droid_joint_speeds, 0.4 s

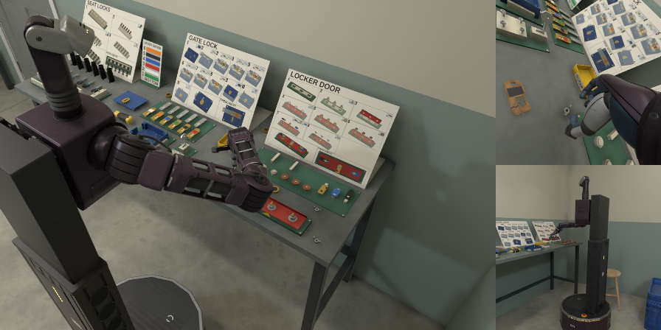R joints 51 45 -70 99 57 -49 9, 507 -104 853, -1 0 -100, 73 69 0, 22, tips 13 15 91, 13 63 92, 5 37 62, -8 34 56, -18 33 50. Torso joints 700. Base. Camera -307 -757 1803, 59 43 -68, 59 -81 0

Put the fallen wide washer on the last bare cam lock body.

[-0.09, -0.11, -0.01, -0.21, -0.11, 0.12, 0.02, 0.73, 0.000, 0.000, 0.000, 0.000, 0.000, 0.000, 0.000, 0.000, 0.000, 0.000, 0.000, 0.000, 0.000, 0.000, 0.000, 0.000, 0.000, 0.000, 0.000]
